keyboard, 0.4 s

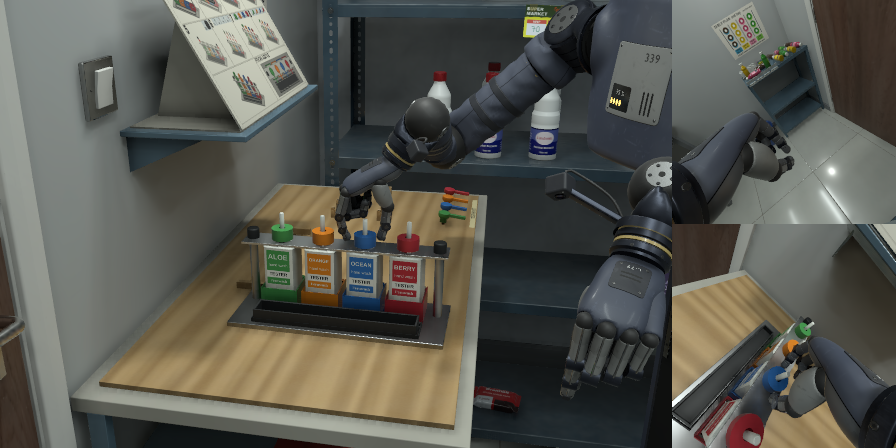R 42 452 1154, 0 100 0, -100 0 7, 28, tips 14 16 124, 16 75 125, 7 44 67, -10 41 58, -22 41 53. L 235 408 624, -25 97 -3, 43 14 89, 0, tips 15 -37 124, 17 -57 126, 6 -44 74, -10 -40 66, -21 -39 60. Base. Camera 610, 0 35 94, 100 1 0

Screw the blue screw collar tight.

R> x1 thumb 1 1 0 middle -1 0 3 ring 0 -1 6 little 1 -2 4
